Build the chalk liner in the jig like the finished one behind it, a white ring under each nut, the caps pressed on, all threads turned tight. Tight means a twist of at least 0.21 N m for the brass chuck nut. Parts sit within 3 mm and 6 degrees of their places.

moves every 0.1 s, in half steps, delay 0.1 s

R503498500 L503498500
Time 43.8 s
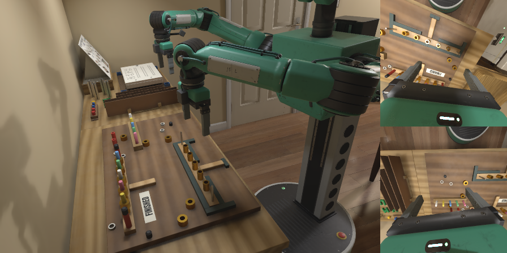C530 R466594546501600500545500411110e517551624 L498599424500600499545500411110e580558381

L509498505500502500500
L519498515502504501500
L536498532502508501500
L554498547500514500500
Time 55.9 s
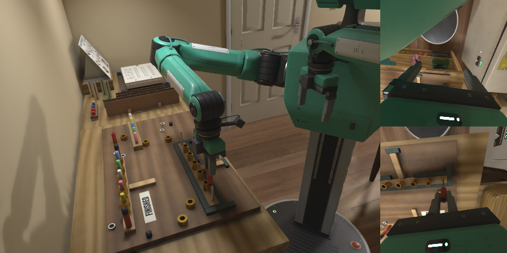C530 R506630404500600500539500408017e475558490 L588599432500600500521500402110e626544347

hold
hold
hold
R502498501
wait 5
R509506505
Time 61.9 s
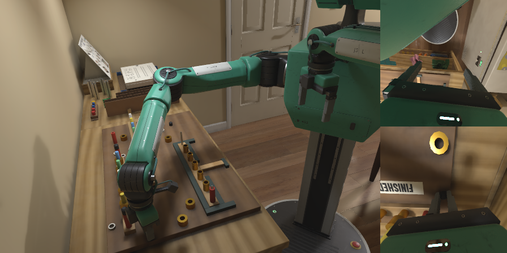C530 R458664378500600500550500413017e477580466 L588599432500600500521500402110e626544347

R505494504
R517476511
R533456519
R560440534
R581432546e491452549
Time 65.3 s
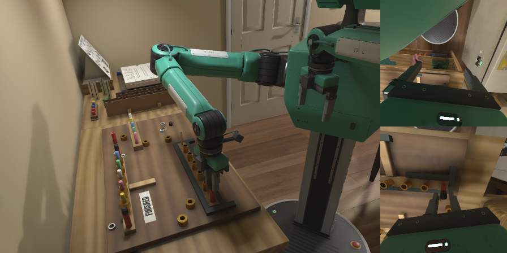C530 R507645405500600500553500415026e473565488 L588599432500600500521500402110e626544347

hold
R503492503
R503480503
R503474500
R503474500
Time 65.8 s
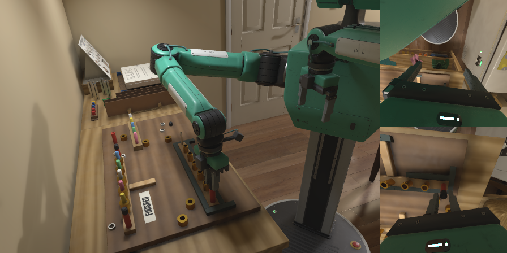C530 R507643405500600500553500415025e473564489 L588599432500600500521500402110e626544347

R503478500500500500493
hold
hold
R503498503500500500482
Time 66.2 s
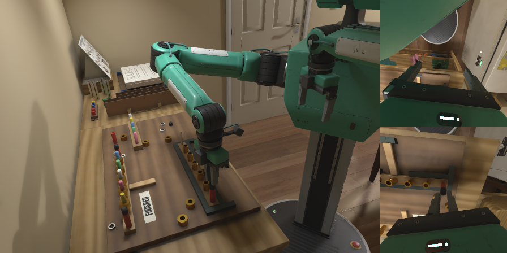C530 R507639405500600500553500415018e474563489 L588599432500600500521500402110e626544347

hold
hold
R503498500
hold
R503506500
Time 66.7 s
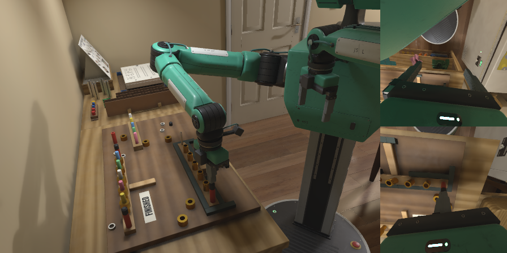C530 R507639405500600500553500415000e474563490 L588599432500600500521500402110e626544347

R503514500
R503518500e500502490
R503518500
R502528501
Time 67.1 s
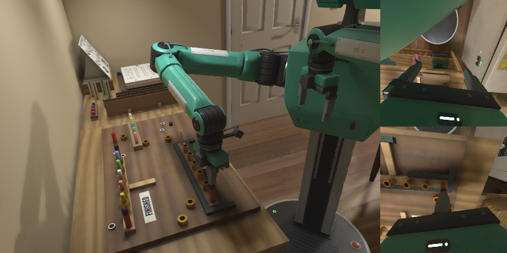C530 R507641405500600500553500415000e474563489 L588599432500600500521500402110e626544347

R502534501
R502534501
hold
hold
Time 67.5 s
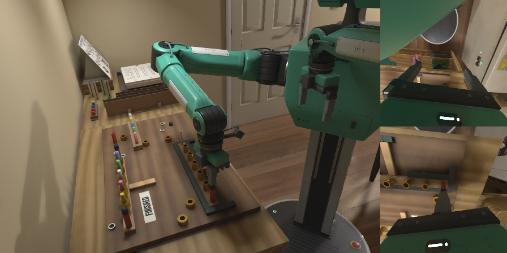C530 R507642405500600499553499415000e473563489 L589599432500600500521500402110e626544347

hold
R502520501
R502506501
R502494501
R501482506
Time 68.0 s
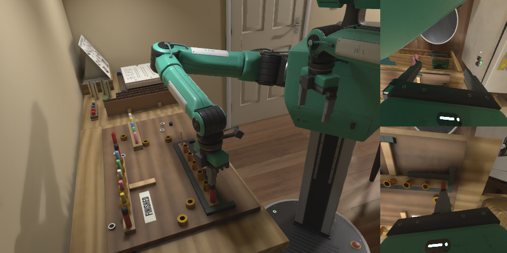C530 R507641405500600500553500415000e474563489 L588599432500600500521500402110e626544347

R488472524499502502500
R471472548499504502514
R449478577500506500500e496506593
R433484598500508500518e500516619
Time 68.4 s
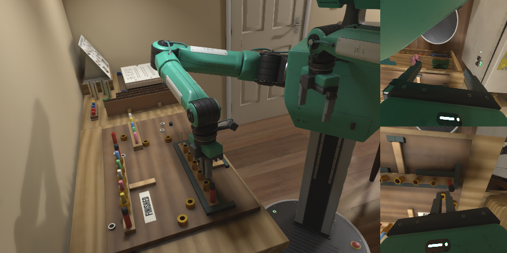C530 R502637412500600500552500414014e473563496 L588599432500600500521500402110e626543347

R427488608500510500500e507532630
R426492610500514500500e516540632
R426494610502514501500e525542624
R424494608502514501500
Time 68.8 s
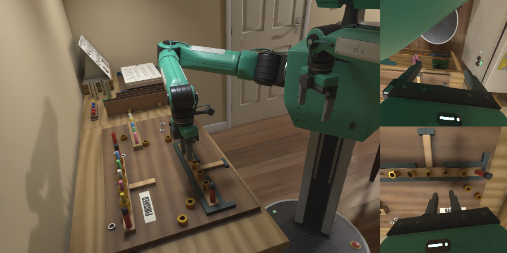C530 R486635436500600499544499410028e475569525 L588599432500600500521500402110e626544347

R424496608502516501500
R423498610502516501500
R423498610502514501500
R423498610502514501500
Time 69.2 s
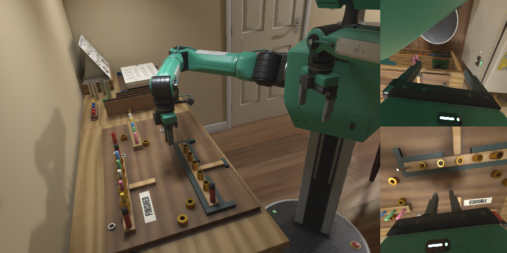C530 R469634460500600499534499406028e484581549 L588599432500600500521500402110e626544347

R421498609502516501500
R421500609502516501500
R423502610502514501500e540540543
R423504610502514501500e535538534
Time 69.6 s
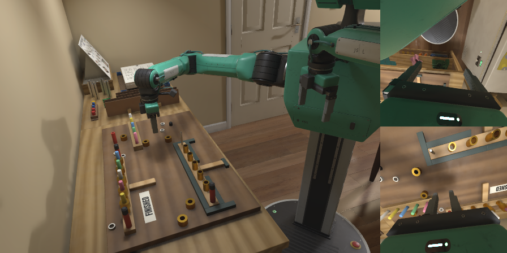C530 R453635484500600500523499403028e495591564 L588599432500600500521500402110e626544347

R421504609502514501500e528526526
R423504610502514501500e522514521
R423506610502516501500e514512511
R421510609502516501500e508506506
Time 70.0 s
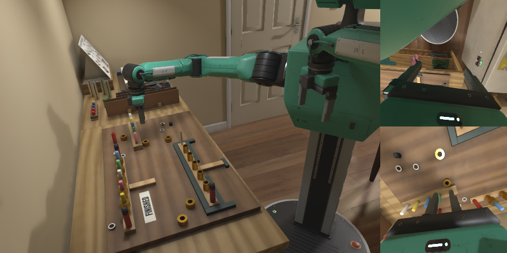C530 R437636508500600499513499401028e502598571 L588599432500600500521500402110e626544347

R424512603502512501500e502498501
R431516596502510501500e498496499
R450518570
R471518541500504503500
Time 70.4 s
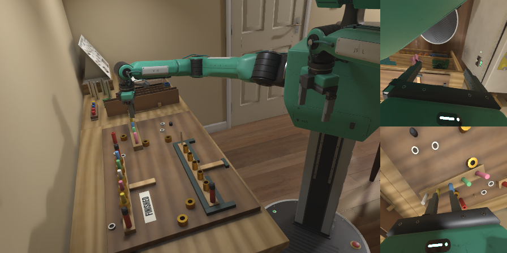C530 R422640529501600499504499400028e504599572 L588599432500600500521500402110e626544347

R488508518
R498500506
R500496500502500501500
hold
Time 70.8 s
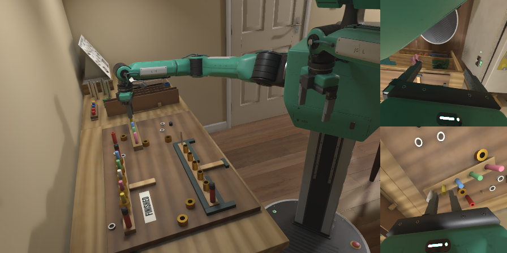C530 R419643533500600499503499400028e504598572 L588599432500600500521500402110e626544347

R501500498
R500512500500504500500
R497524500500506500500
R497530500500506500500
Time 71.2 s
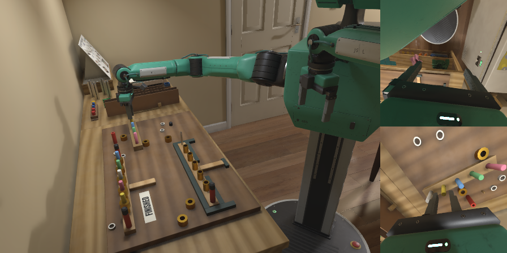C530 R418645533500600500501500400028e503598572 L588599432500600500521500402110e626544347

R500528500500508500500
R503520500500508500500
R504510501500508500481
Re500508497
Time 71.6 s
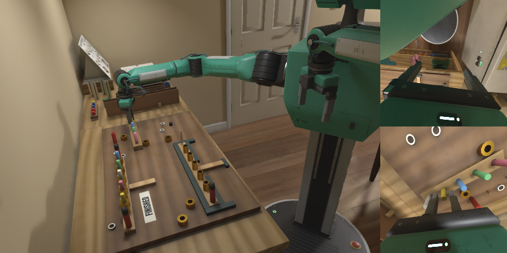C530 R418651533501600500496500400027e503597571 L588599432500600500521500402110e626544347

hold
R503498500
R503494500
R503468500
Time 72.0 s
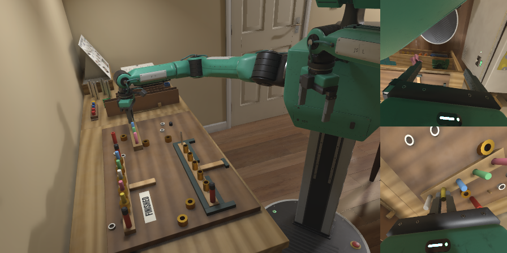C530 R418651533500600500494500400012e503599571 L588599432500600500521500402110e626544347

R503436500499498502500
R506406499500494500500
R511388493502492501500e486490489
R529396467502492501500e488490490
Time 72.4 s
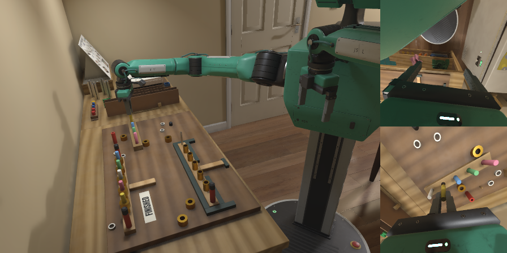C530 R418636533500600500497500400012e502597571 L588599432500600500521500402110e626544347

R552416439500490500500e493480496
R568442416501488498500e494474498
R578462401501488498500
R583476395498488499500
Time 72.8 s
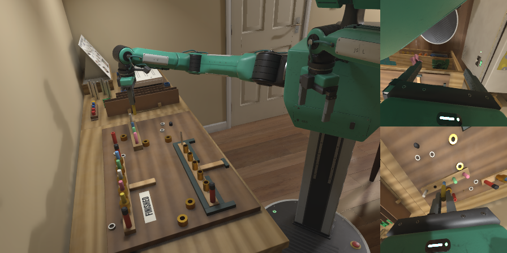C530 R429620518499600501505501400012e501594570 L588599432500600500521500402110e626544347

R585486394498488499500
R585492394498488499500
R585496394498488499500
R585500394498488499500
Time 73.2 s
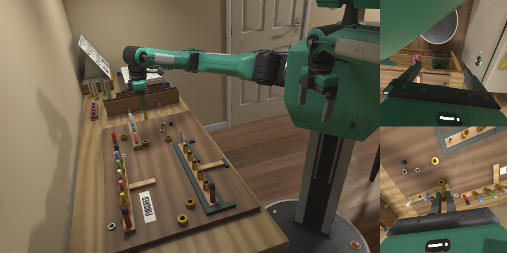C530 R446617495499600501514501401012e498591568 L588599432500600500521500402110e626544347

R586504392498488499500
R586508392498488499500
R585510394498488499500
R585512394498488499500
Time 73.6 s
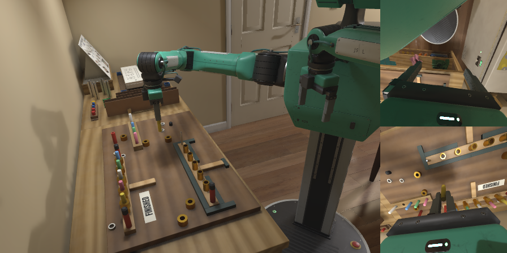C530 R463619471499600500523501403012e491585559 L588599432500600500521500402110e626544347

R583514392498488499500
R584516391498488499500e455462409
R585520394500488500500e458458403
R583522395500488500500e462460391
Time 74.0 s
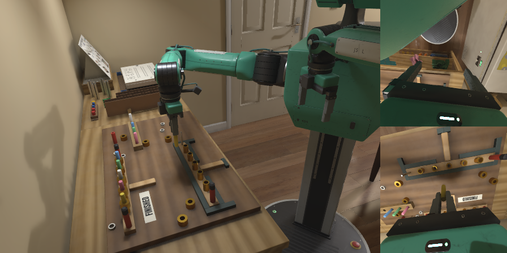C530 R480622448499600500532501405012e481579543 L588599432500600500521500402110e626544347

R583526395498488499500
R580530400498490499500
R572534409498492499500
R553532435
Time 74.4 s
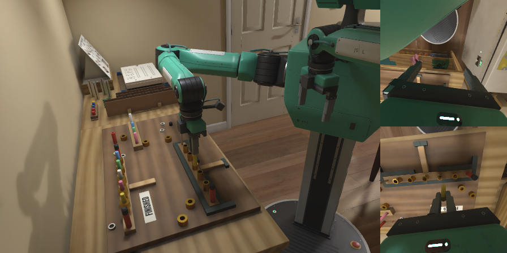C530 R496628426499600501539501408012e474571518 L588599432500600500521500402110e626544347

R533526463498498499500e496498448
R514516486e499498476
R505504497
hold
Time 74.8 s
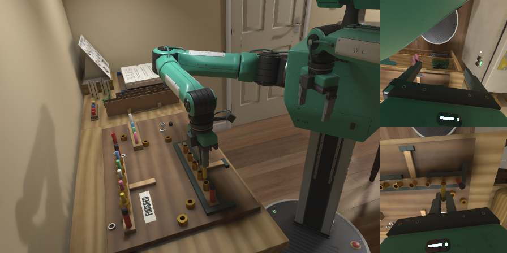C530 R502633419500600500541500409012e472571506 L588599432500600500521500402110e626544347

hold
hold
hold
R503498500
hold
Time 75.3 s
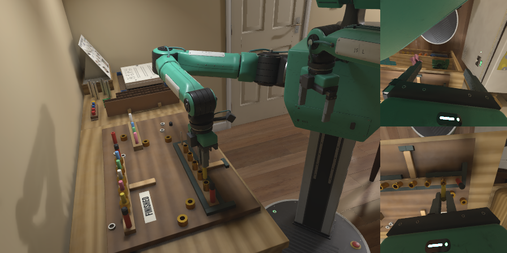C530 R502633418500600500541500409012e472571506 L588599432500600500521500402110e626544347

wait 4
R504510501
R506522502
R506520502
R503514503
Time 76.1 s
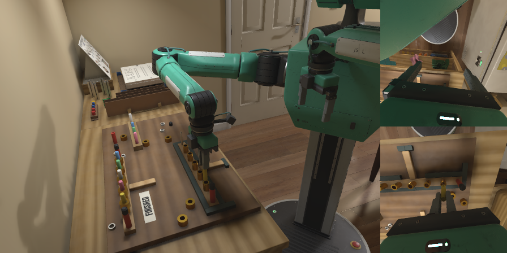C530 R502636418500600500541500409012e472572506 L588599432500600500521500402110e626544347

R503512503
R503514500
R503518500
R503524500
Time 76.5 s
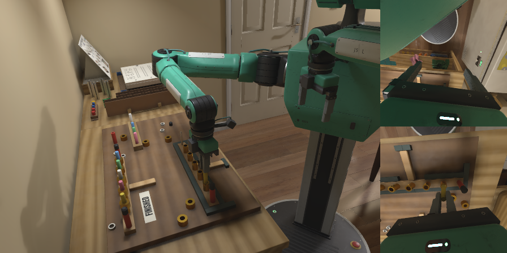C530 R502640419500600500541500409012e472573506 L588599432500600500521500402110e626544347

R503526500
R502522501
R502516501
R503510500
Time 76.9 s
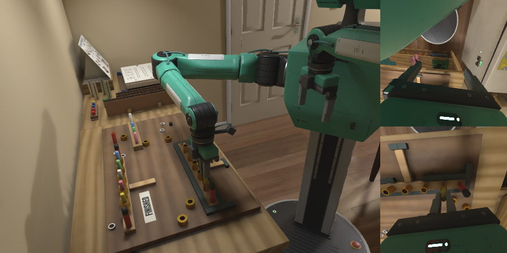C530 R502645419500600500541500409012e471575505 L588599432500600500521500402110e626544347

hold
hold
R503498500500500500510
hold
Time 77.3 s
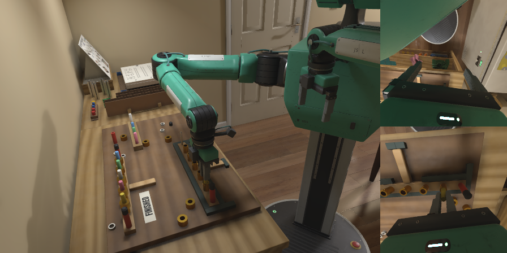C530 R502647419500600500541500409012e471576505 L588599432500600500521500402110e626544347

hold
R503498503
R503494503
R502470501
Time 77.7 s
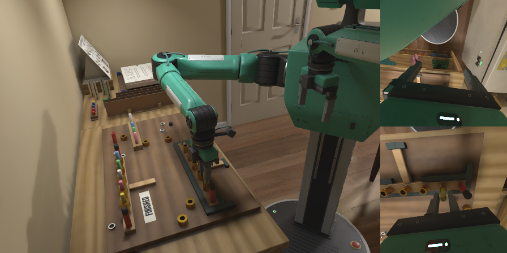C530 R502647419500600500541500409022e471576505 L588599432500600500521500402110e626544347

R497444497499498502500e503474503
R475420487
R448410478500500500507
R421422467
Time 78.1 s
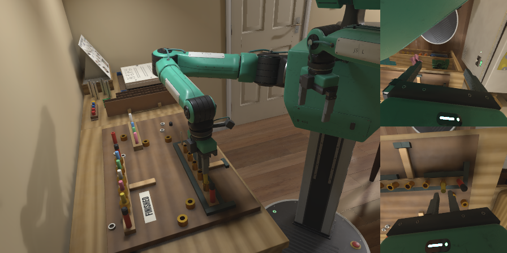C530 R500636417500600500541500409022e472571506 L588599432500600500521500402110e626544347

R403444457502498501509
R394464452e501488464
R391478450500498500500e501490457
R388490450e502494450
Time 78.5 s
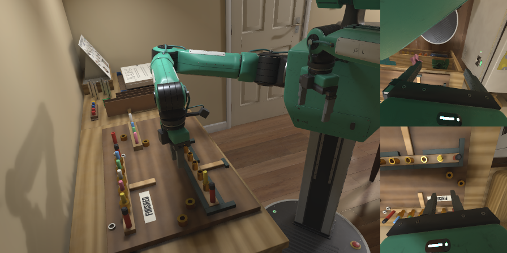C530 R479624409500600500542500409035e472568502 L588599432500600500521500402110e626544347

R388502450
R388514450
R390526451500498503500
R394540452
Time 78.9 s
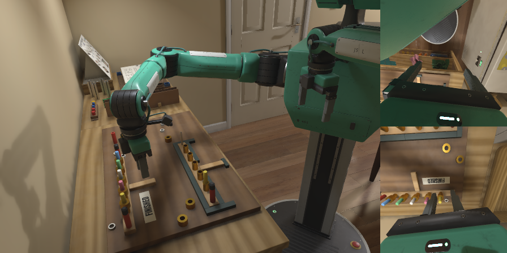C530 R454624399501600500542500409035e473568490 L588599432500600500521500402110e626544347

R402556456
R420578463497498503500
R440596472
R469606485
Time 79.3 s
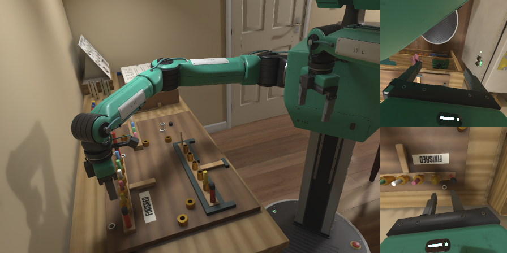C530 R433636390501600500544500410035e475575473 L588599432500600500521500402110e626544347

R491604495
R503582500
R503550500
R503522500
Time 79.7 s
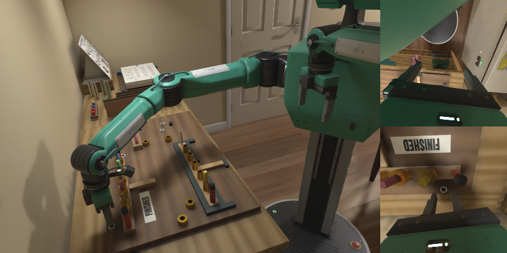C530 R428657388500600500544500410035e476586467 L588599432500600500521500402110e626544347

hold
hold
hold
R503506503
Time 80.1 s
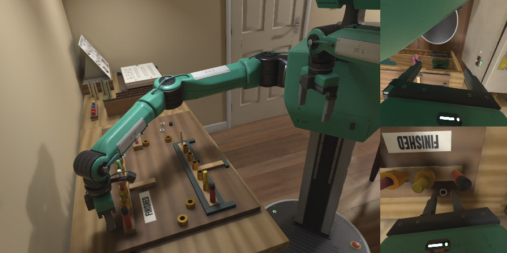C530 R428660388500600500544500410035e476587467 L588599432500600500521500402110e626544347

R503514503
R502518501
R503516500500498500500
R503510500
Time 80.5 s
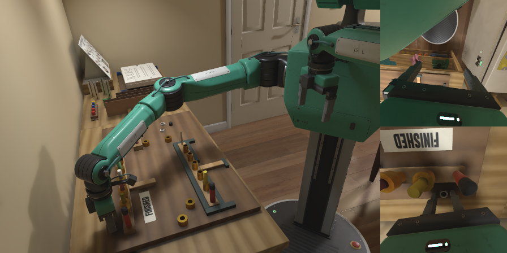C530 R428664388500600500544500410035e476589467 L588599432500600500521500402110e626544347

R504504501500500500481
hold
hold
hold
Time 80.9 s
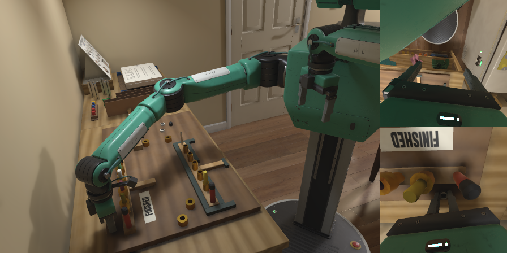C530 R428665388500600500545500410020e477590466 L588599432500600500521500402110e626544347

R502492501
R502468501e502482494
R504440501
R509406502500498500500
R516386508502496501500
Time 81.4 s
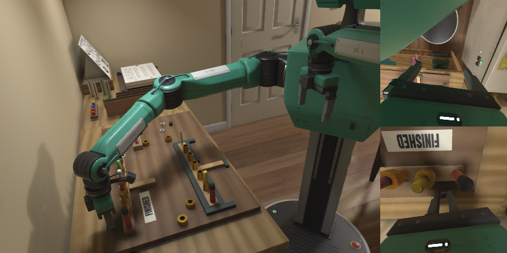C530 R428659388500600500545500410020e476586467 L588599432500600500521500402110e626543347

R540388520502494501500
R571404533501494498500
R594426543501494498500
R607446546501494498500
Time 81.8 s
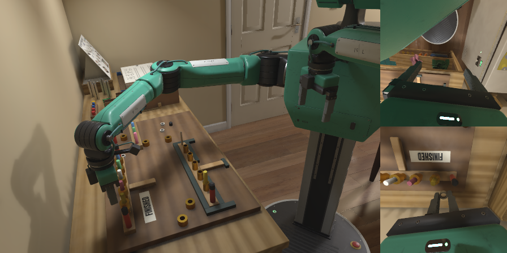C530 R436636391499600500548500412020e474574477 L588599432500600500521500402110e626543347

R616464548501494498500e494476567
R619476551501492498500
R620486552501492498500
R620494552501494498500
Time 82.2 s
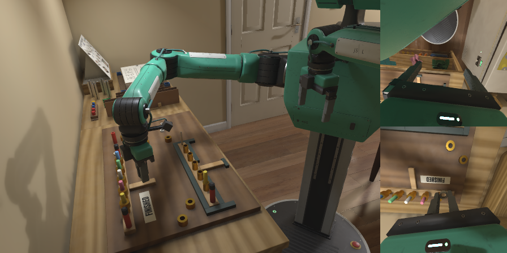C530 R460628401499600500552501415020e472569494 L588599432500600500521500402110e626544347

R620502552501494498500
R622510550500494497500
R614520547500494497500e501500521
R602528542501496498500
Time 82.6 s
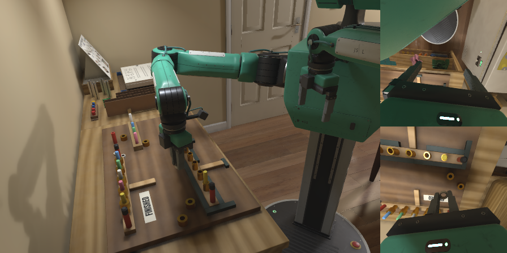C530 R485628412499600500556500417020e472570504 L588599432500600500521500402110e626544347

R571530530
R541528516
R518516507
R507504504500498500500
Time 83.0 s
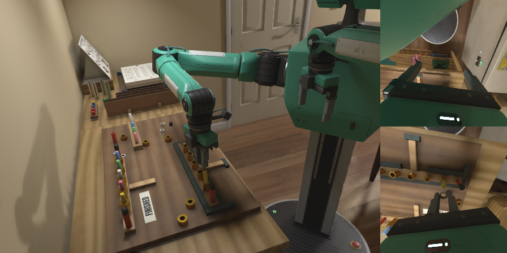C530 R501634418500600500558500418020e472571506 L588599432500600500521500402110e626544347

hold
R503498500
hold
hold
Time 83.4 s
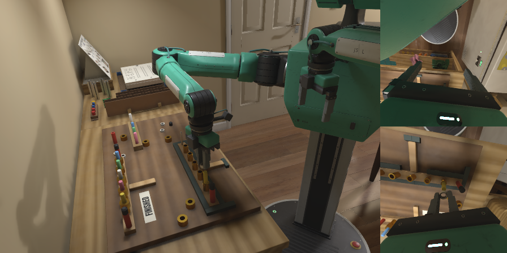C530 R501634418500600500558500419020e472571506 L588599432500600500521500402110e626544347

hold
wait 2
R506508502
R510518503
R507522504
